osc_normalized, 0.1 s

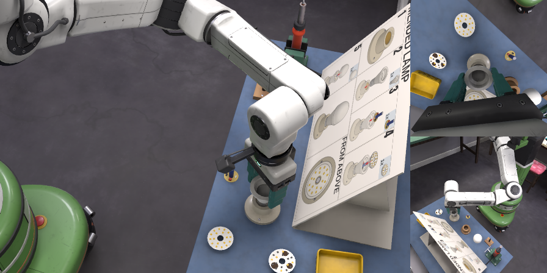R 732 88 82, 0 0 -100, -77 64 0, 57. Camera 823 -537 1126, -19 55 -82, 95 32 0

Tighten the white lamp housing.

[0.000, 0.000, 0.000, 0.002, 0.000, -0.317, -0.13]
